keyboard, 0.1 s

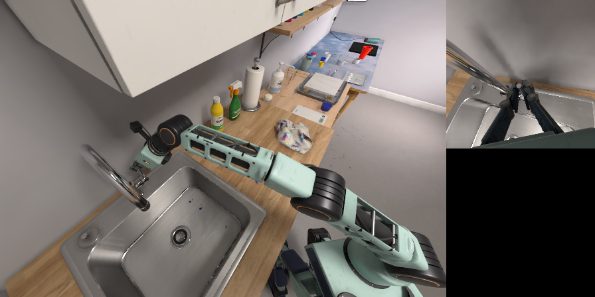R -310 471 300, -69 71 9, 19 6 98, 11. Camera 612, 0 78 63, 100 0 0

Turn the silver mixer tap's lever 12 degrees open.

> d2 f1 s2 i1 j1 x4
